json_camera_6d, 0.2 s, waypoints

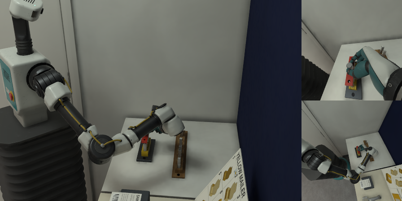R -17 137 1753, -69 48 54, 32 -47 82, 9, tips 15 29 124, 16 62 125, 7 45 63, -10 43 56, -22 41 51. Base. Camera 1081, -1 -88 -48
{"arm": {"position": [-0.017, 0.137, 1.753], "rotation": [-0.645, -0.744, -0.174, 0.319, -0.469, 0.823], "gripper": 0.009, "thumb": [0.015, 0.029, 0.124], "index": [0.016, 0.062, 0.125], "middle": [0.007, 0.045, 0.063], "ring": [-0.010, 0.043, 0.056], "little": [-0.022, 0.041, 0.051]}, "base": [0.000, 0.000, 0.000]}

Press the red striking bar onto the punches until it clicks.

{"arm": {"position": [-0.017, 0.140, 1.755], "rotation": [-0.646, -0.743, -0.174, 0.319, -0.470, 0.823], "gripper": 0.000, "thumb": [0.018, 0.046, 0.119], "index": [0.018, 0.046, 0.120], "middle": [0.007, 0.045, 0.063], "ring": [-0.010, 0.043, 0.055], "little": [-0.021, 0.041, 0.051]}, "base": [0.000, 0.000, 0.000]}
